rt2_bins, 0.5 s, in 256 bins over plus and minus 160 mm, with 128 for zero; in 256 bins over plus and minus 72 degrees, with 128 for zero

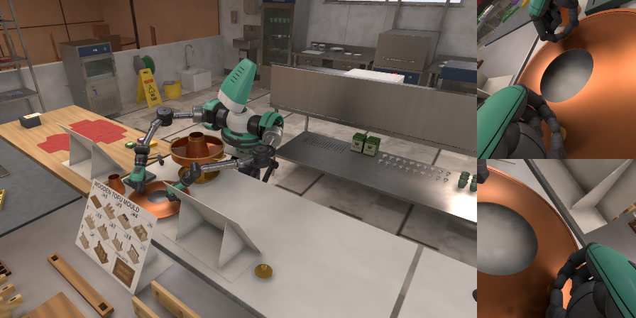R 691 -228 31, 5 1 -100, 91 42 5, 0, tips 18 40 106, 19 56 108, 7 45 62, -11 43 56, -22 42 51. L 659 -21 31, 4 -4 -100, -57 82 -6, 0, tips 17 -37 106, 19 -53 109, 7 -45 62, -10 -43 56, -22 -42 51. Base. Camera 1560 948 981, -73 -48 -48, -54 84 0

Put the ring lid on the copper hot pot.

0 138 128 135 128 128 128 255 128 128 128 128 128 128 128 128 128 128 128 128 128 128 128 138 129 135 128 128 128 255 128 128 128 128 128 128 128 128 128 128 128 128 128 128 128 128 128 128
